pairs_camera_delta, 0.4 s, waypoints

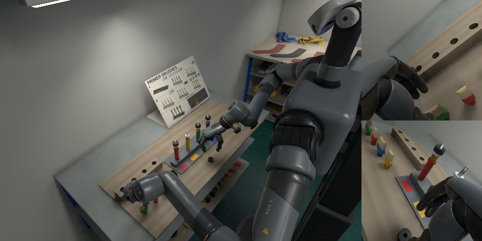R 143 132 1078, 3 86 51, -99 -3 12, 46, tips 17 16 123, 26 78 124, 6 78 125, -13 40 67. L -155 305 882, 6 77 63, 75 38 -53, 34, tips 17 -22 123, 26 -72 125, 6 -72 124, -13 -41 66. Camera 875, -6 -78 -63

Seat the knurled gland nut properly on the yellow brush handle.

R: position x=+1 y=+26 z=+17 rotation rx=+8.3 ry=-2.9 rz=-3.5 grip=-1 thumb thumb_x=+0 thumb_y=+1 thumb_z=+0 index index_x=+0 index_y=-1 index_z=+0 middle middle_x=+0 middle_y=-2 middle_z=+0 ring ring_x=+0 ring_y=+0 ring_z=+0 | L: position x=+0 y=+0 z=+0 grip=-1 thumb thumb_x=+0 thumb_y=-1 thumb_z=+0 index index_x=+0 index_y=+0 index_z=+0 middle middle_x=+0 middle_y=+0 middle_z=+0 ring ring_x=+0 ring_y=+0 ring_z=+0
